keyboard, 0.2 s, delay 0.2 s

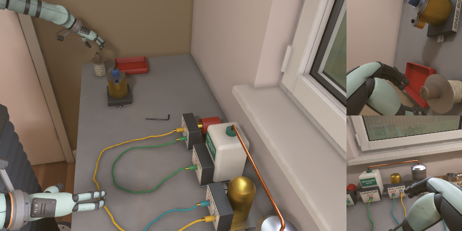R -189 505 369, 21 62 76, 97 -2 -25, 81, tips 13 -10 103, 18 89 104, 3 90 105. L -357 604 1247, 9 89 44, -98 0 18, 42, tips 13 -12 104, 20 -67 105, 5 -67 105. Base. Camera 751, 1 63 78, 100 -1 0

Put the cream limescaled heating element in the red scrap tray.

L> d1 f18 x1
